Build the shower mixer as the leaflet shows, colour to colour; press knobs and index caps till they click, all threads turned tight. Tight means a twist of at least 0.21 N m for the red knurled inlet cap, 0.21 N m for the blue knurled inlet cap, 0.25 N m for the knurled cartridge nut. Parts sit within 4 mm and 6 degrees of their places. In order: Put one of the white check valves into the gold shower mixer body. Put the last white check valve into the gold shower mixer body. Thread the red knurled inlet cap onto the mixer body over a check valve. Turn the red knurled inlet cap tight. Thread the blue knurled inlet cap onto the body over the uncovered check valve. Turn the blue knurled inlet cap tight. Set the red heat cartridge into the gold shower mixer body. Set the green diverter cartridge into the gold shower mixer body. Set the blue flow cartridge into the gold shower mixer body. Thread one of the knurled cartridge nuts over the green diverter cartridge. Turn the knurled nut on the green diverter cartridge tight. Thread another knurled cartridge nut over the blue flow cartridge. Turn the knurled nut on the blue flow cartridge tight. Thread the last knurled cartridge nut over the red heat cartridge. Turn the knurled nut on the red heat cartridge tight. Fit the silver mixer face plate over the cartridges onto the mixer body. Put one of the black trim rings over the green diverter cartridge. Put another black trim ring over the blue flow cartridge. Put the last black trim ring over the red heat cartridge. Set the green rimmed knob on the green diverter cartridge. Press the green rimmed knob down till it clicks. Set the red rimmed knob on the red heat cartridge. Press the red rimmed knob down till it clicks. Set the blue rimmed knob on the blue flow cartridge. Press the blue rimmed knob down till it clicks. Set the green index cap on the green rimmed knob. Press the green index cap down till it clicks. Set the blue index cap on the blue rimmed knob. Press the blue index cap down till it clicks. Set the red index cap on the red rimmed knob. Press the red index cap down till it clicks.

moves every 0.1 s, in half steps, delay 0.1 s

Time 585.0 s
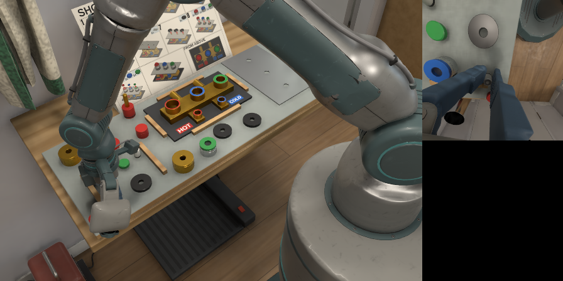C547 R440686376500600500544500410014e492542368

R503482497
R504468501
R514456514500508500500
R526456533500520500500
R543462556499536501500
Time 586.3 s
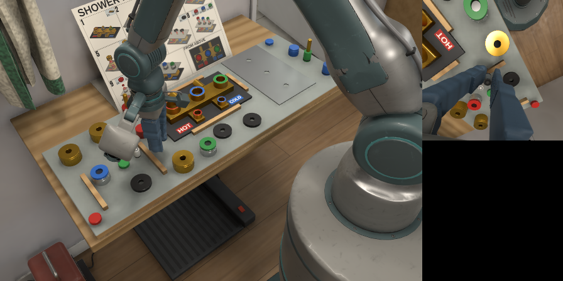C547 R463673409499600498475498403014e512530386

R562484590500552500500
R562484590500552500500
R562486587500552500500
R554492579500546500500
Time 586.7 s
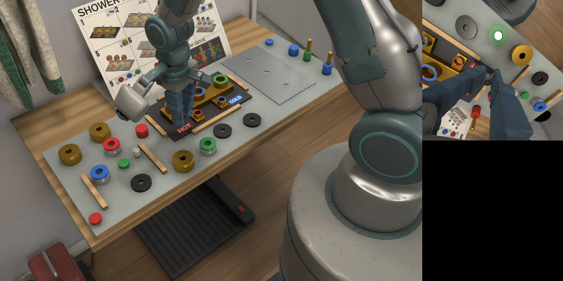C547 R475670427499600497442497419014e520528395

R546500564501538499500
R529510539501524499500
R512514516
R501510501
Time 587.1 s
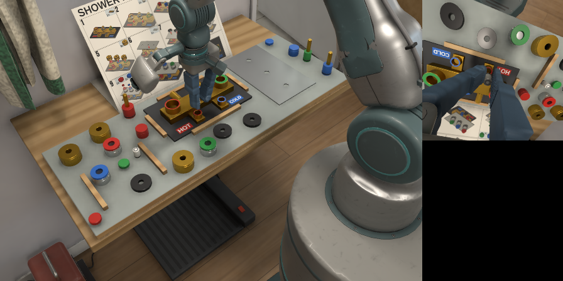C547 R484670441498600497422497437014e525529402

R500504497
hold
hold
hold
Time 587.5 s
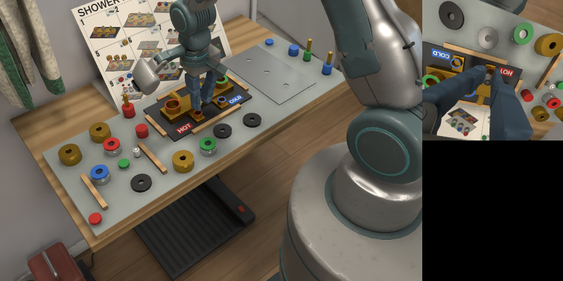C547 R484672441498600498422497438014e524530403

hold
hold
hold
R500498500
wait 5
R501498499
hold
hold
R499512496
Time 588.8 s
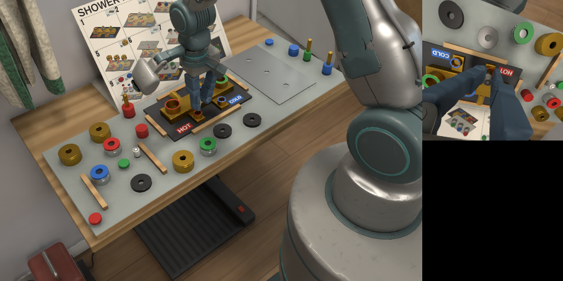C547 R484672441498600498422497438014e524530403

R497524494
R499528496
R501520499
R501514499
